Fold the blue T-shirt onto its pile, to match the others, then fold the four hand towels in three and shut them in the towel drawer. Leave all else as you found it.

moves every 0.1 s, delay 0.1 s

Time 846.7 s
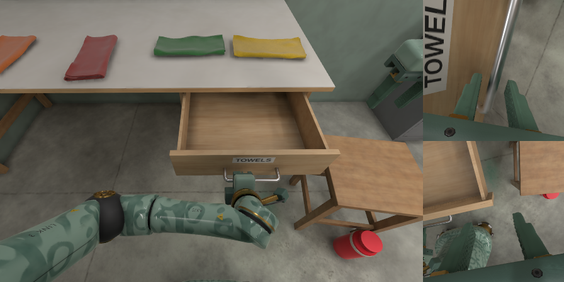C555 R587571326500600510600500501049e624511259 L515635312499570572501572430031e443597276 E500554

L501499500e507470529
Le510467528
Le512464527
L500499500e515462525
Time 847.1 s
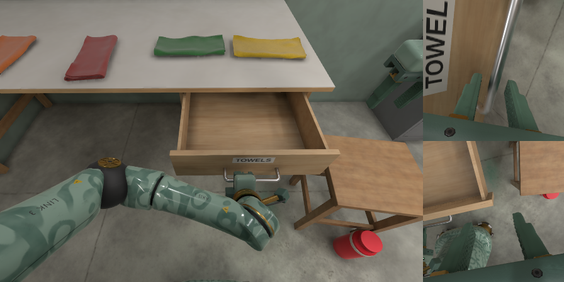C555 R587571326500600509600500501049e624511259 L515635312499569572501572431031e446585288 E500554

Le519460521
L500496497e518464515
L501490489e512479507
R499500499501500500500 L499483483498499499500e503491503
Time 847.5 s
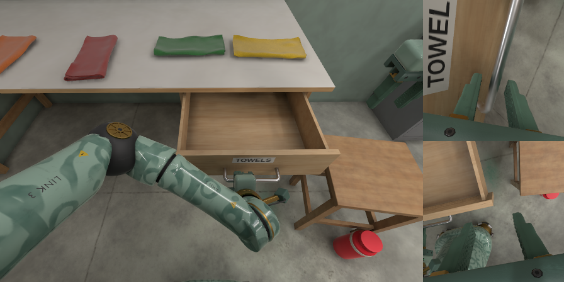C555 R587571326500600509600500501049e624511259 L515633310499569572501572431031e454568297 E500554

R496500500 L494477484496496497500e494494505
R491500500501500500500 L488473488495493495500e487491508
R482501501502500500500e498504507 L483472492493491493500e483482511
R474502501e496506512 L479472494492490492500e479477512
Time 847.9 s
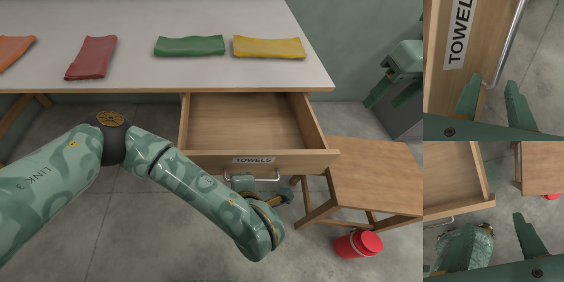C555 R584571326500599511600500501049e623511260 L512624304499574568509567427031e451565299 E500554

R468504501502499500500e493503516 L476473495491489492500
R465504501502499500500 L475475496491489492500
R466503501502500501500 L475476497491489492500
R469503500502500501500 L476477497492489492500
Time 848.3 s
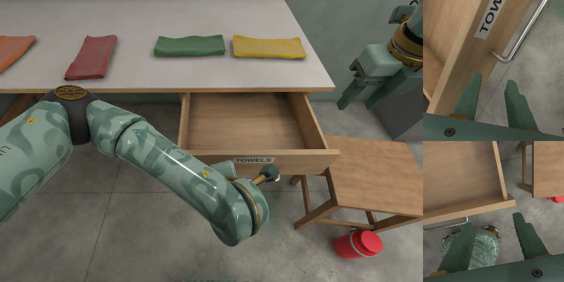C555 R570573327500599514600499501049e620512266 L502613302499582557528555421031e441556303 E500554

R473503500502500501500 L477479499494488492500
R476503500502500500500 L477479502495487493500
R478502499 L477480505495486493500
R479502499501500501500 L477481506495486493500
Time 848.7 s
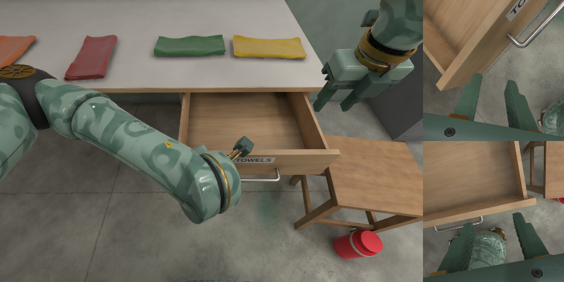C555 R559574327500599516600499501049e615511273 L492604302499587549548543424031e428549305 E500554

R480502500502500501500 L477481508496486494500
R481503499 L477482510496486494500e469489494
R481503499 L476483511495486493500e467493491
R480502499501499500500 L476484512495486493500e468493490
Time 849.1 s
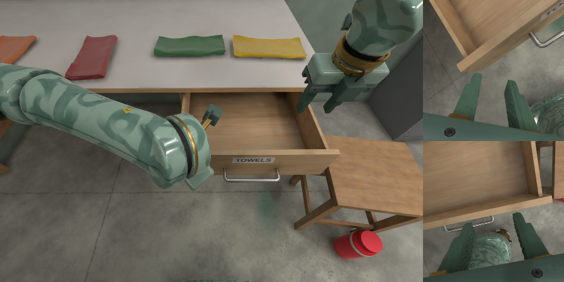C555 R550576327500598518600500501049e611510278 L482596306498591542567532433031e415543303 E500554

R480502500502499500500 L477485512496486494500
R481502499 L479486512496486494500
R481503498 L480488511496487494500
R481503498501500500500 L480489511497486494500
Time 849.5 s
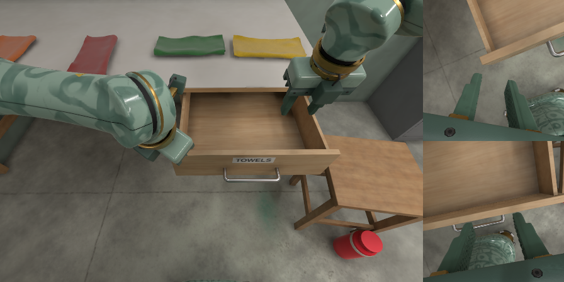C555 R542577327500598520600500502049e605509283 L472590311499593536582521447031e402539299 E500554

R480503499502500500500 L480490511497485495500
R480503499502500501500 L481490511497485495500
R481503498502500501500 L482492511497486495500
R481503498 L483492512498486496500
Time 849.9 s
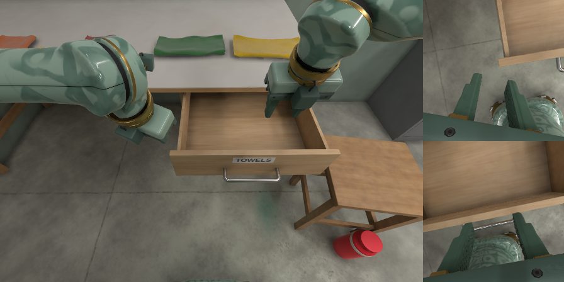C555 R533578327500598522600500501049e599509288 L464586316500595531593512466031e393536294 E500554

R480503498501500500500 L483493512497485496500
R481503498502500500500 L483493512497485496500
R481503497 L483493512498485495500
R482503497501500500500 L484493511498486496500
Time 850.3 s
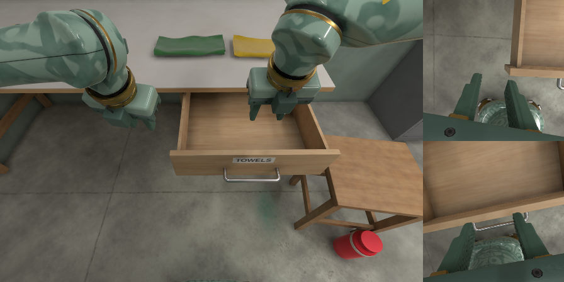C555 R525580326500597524600500501049e593509292 L457583322499596527599505487031e387534290 E500554

R485502498501500500500 L488494508498489497500
R491501499 L492496505499493498500
R496500499 L496498502
hold
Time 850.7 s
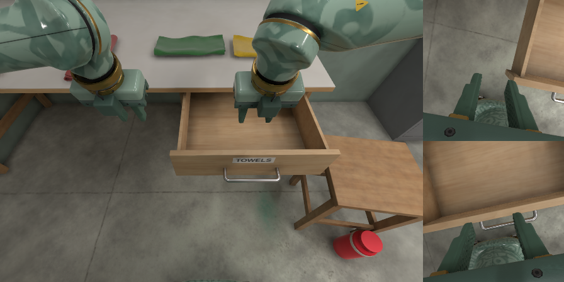C555 R520581326500597525600500501049e587509295 L452581325500597524600500501031e384533287 E500554

L500499500500500500500
hold
hold
L500500499
R501500500
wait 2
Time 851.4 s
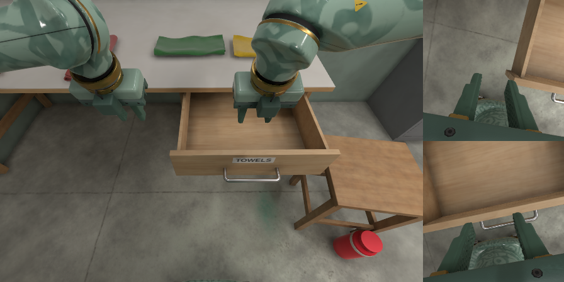C555 R519581326500597525600500501049e587509295 L452581325500597524600500501031e384533287 E500554

hold
R500499499 L500499499e499503500
R500498499 L500498499e499504501
Re501501500 Le500504503
Re502503500 L501498500e500504504
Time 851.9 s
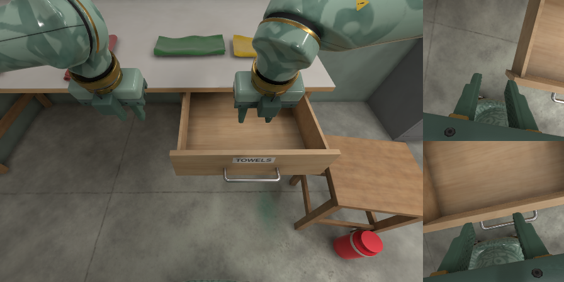C555 R520580325500597525600500501049e587509295 L452580325500597524600500501031e384533287 E500554

Re503506501 Le499505505
Re503508501 Le499505506
R500499500e503510502 L500500499e499506506
Re503509502 Le499506505
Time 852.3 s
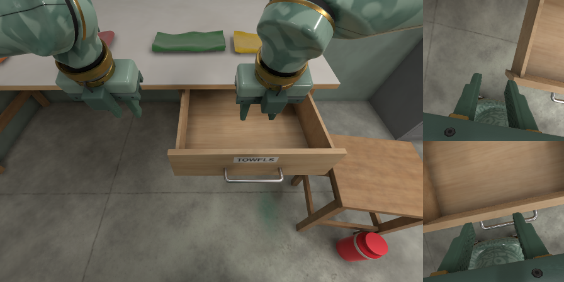C555 R520574322500597525600500501049e588505292 L452574321500597524600500501031e383529286 E500554

Re502508502 Le499506505
R500500499e502507502 L500500499e500505505
Re501506501 L500501500e500503503
R500500500
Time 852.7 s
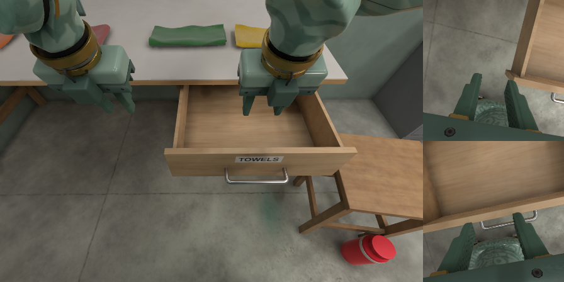C555 R520566318500597525600500501049e589501289 L452566317500597524600500501031e383524284 E500554

hold
hold
hold
hold
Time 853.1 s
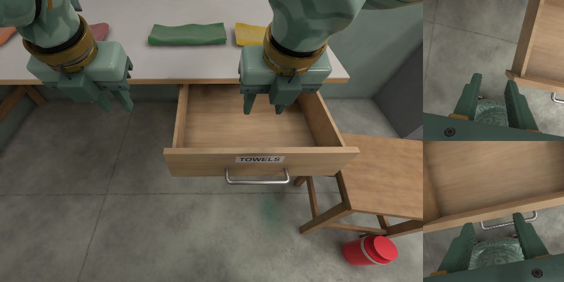C555 R520565317500597525600500501049e589501289 L452565317500597525600500501031e383523283 E500554

hold
hold
B502499500
B504499500
B505498500
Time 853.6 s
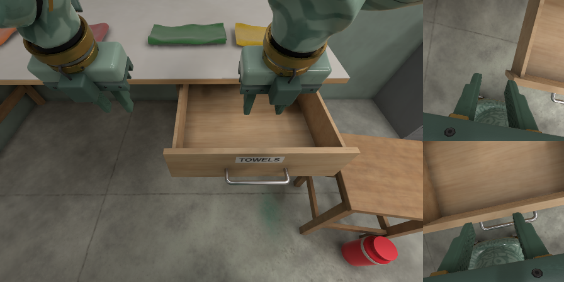C555 R520565317500597525600500501049e589501288 L452565317500597524600500501031e383524283 E500554

B507498500
B509497500
B510496500
B512496500
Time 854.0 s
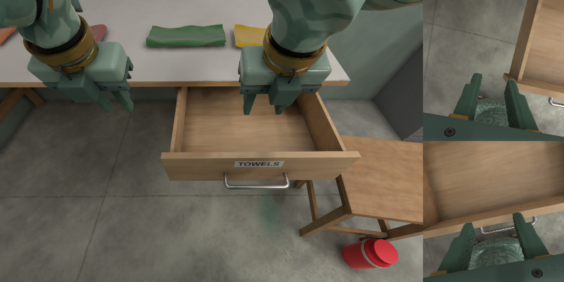C555 R520566317500597525600500501049e589501288 L452566317500597524600500501031e383523283 E500554

B513496500
B515496500
B516495500
B517494500
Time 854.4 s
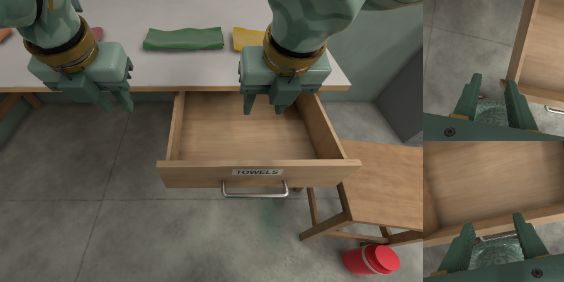C555 R520565317500597525600500501049e589501288 L452565317500597524600500501031e383524283 E500554

B518494500
B519494500
B520494500
B521493500
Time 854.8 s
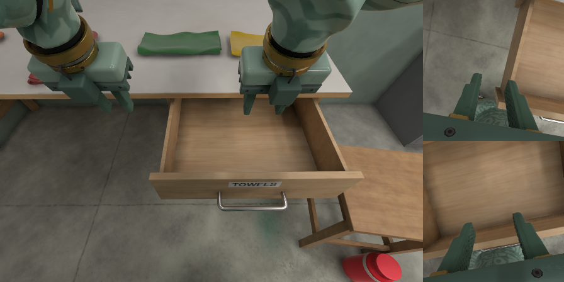C555 R520566317500597525600500501049e589501287 L452566317500597524600500501031e383524282 E500554

B521493499
B522493500
B522493500
B522493500
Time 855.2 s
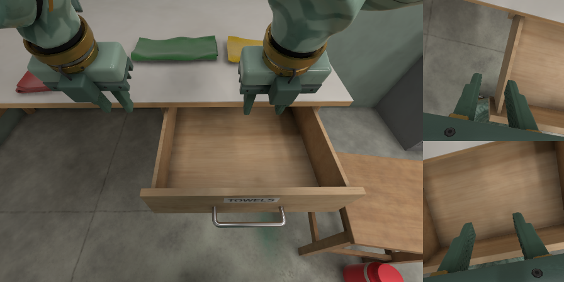C555 R520565317500597525600500501049e589501287 L452565317500597524600500501031e383524282 E500554

B522493500
B522493500
B522493500
B522493500
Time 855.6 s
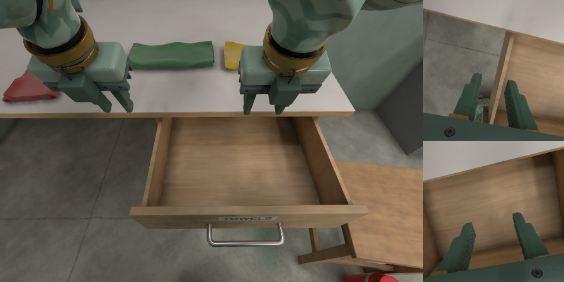C555 R520566317500597525600500501049e589501287 L452565317500597524600500501031e383524282 E500554

B521493500
B520494500
B519494500
B518494499
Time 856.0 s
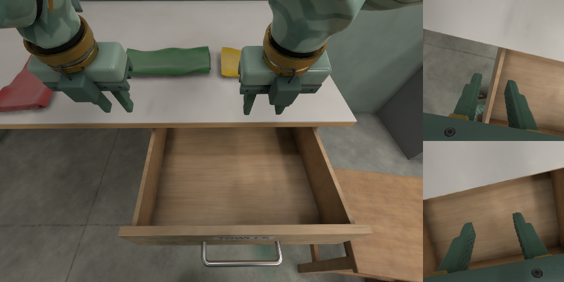C555 R520566317500597525600500501049e589501287 L452565317500597524600500501031e383524282 E500554

B518494499
B517495500
B515495500
B513496500
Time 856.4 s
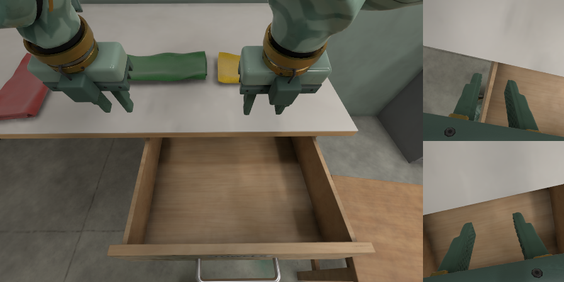C555 R520566317500597525600500501049e589501288 L452566317500597524600500501031e383523282 E500554

B512496500
B511496500
B509497500
B507498500
